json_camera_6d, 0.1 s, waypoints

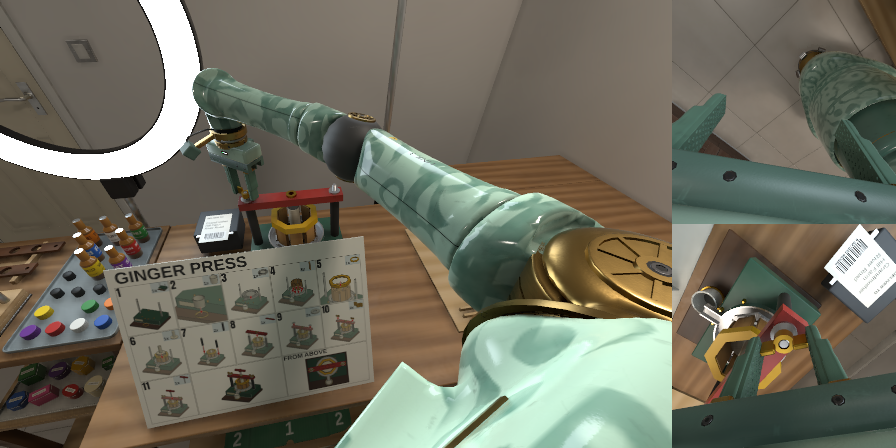R -211 -77 637, 0 75 66, -87 -32 37, 43. L -310 647 238, 1 75 66, 70 -47 53, 110. Base. Head -45 41. Camera 1424, 0 -75 -66
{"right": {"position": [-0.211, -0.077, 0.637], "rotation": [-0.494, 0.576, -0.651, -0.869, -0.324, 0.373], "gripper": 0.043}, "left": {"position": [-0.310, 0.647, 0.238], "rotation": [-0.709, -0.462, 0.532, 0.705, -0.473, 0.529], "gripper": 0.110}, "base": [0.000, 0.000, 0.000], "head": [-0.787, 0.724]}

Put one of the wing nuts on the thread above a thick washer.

{"right": {"position": [-0.212, -0.077, 0.639], "rotation": [-0.830, 0.370, -0.417, -0.558, -0.546, 0.625], "gripper": 0.033}, "left": {"position": [-0.311, 0.647, 0.239], "rotation": [-0.709, -0.466, 0.530, 0.705, -0.469, 0.532], "gripper": 0.110}, "base": [0.001, 0.001, 0.000], "head": [-0.797, 0.729]}
